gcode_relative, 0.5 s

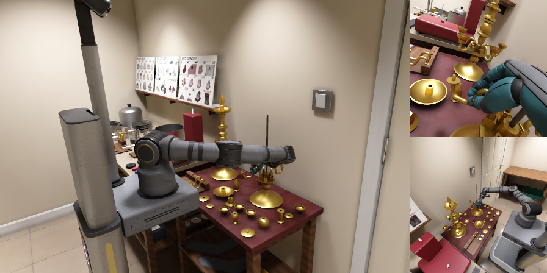R 521 -3 150, -32 39 -86, 44 87 23, 0, tips 12 35 104, 19 44 104, 5 49 105. Base. Camera -271 -860 704, 51 80 -31, 83 -55 -6

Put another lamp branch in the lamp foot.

G91 G1 X0.2 Y-0.1 Z-0.7
